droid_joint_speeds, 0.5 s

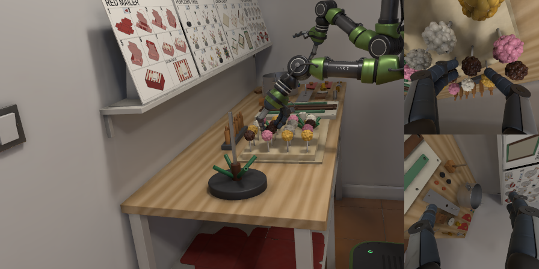R joints 37 -3 129 0 -107 0, 458 -506 308, 68 -52 -52, 41 -31 86, 126, tips 0 -75 146, 12 74 147, -12 74 147. L joints -5 -13 109 -22 -55 -112, 493 179 109, 31 -29 -91, 68 73 -1, 47, tips 0 32 145, 12 -32 146, -12 -32 146. Torso joints 799. Base. Camera 191 1496 507, 38 -88 -29, -92 -36 -12

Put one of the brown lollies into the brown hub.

[0.00, 0.00, 0.00, 0.00, 0.00, 0.00, 0.00, 0.000, 0.000, 0.000, 0.000, 0.000, 0.000, 0.000, 0.000, 0.000, 0.00, 0.00, -0.03, -0.01, 0.02, 0.01, 0.69, 0.000, -0.005, 0.001, 0.000, 0.007, 0.001, 0.000, 0.004, 0.000, 0.000, 0.000, 0.000, 0.000]
